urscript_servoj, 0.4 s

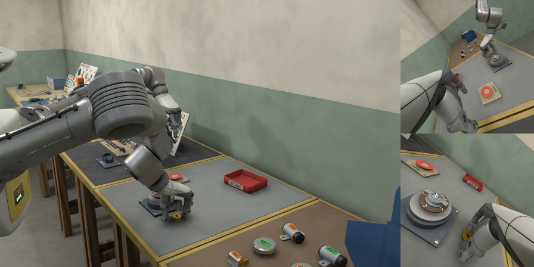R joints 111 49 -111 116 -120 45 -93, 554 -57 4, 0 0 -100, 94 35 0, 11, tips 16 31 122, 18 69 124, 7 48 68, -11 46 60. L joints 53 80 -28 113 108 -73 -14, 585 323 159, 1 -2 -100, -50 87 -2, 44, tips 12 -9 134, 16 -93 135, 7 -47 80, -10 -43 71. Torso joints 566. Base. Camera 421 -1002 556, 20 93 -29, 98 -22 -1
servoj([1.9397, 0.8561, -1.9375, 2.0239, -2.0937, 0.7793, -1.6233]) # right
rq_move(227) # right
set_thumb([0.016, 0.031, 0.122]) # right
set_index([0.018, 0.069, 0.124]) # right
set_middle([0.007, 0.048, 0.068]) # right
set_ring([-0.011, 0.046, 0.060]) # right
servoj([0.9284, 1.4023, -0.4848, 1.9678, 1.8920, -1.2777, -0.2456]) # left
rq_move(146) # left
set_thumb([0.012, -0.009, 0.134]) # left
set_index([0.016, -0.093, 0.135]) # left
set_middle([0.007, -0.047, 0.080]) # left
set_ring([-0.010, -0.043, 0.071]) # left
set_torso([0.566])
set_base([0.000, 0.000, 0.0000])

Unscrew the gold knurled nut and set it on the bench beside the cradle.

servoj([1.9403, 0.8543, -1.9365, 2.0228, -2.0910, 0.7858, -1.6182]) # right
rq_move(222) # right
set_thumb([0.016, 0.030, 0.122]) # right
set_index([0.018, 0.070, 0.124]) # right
set_index([0.016, -0.092, 0.135]) # left
set_middle([0.007, -0.047, 0.081]) # left
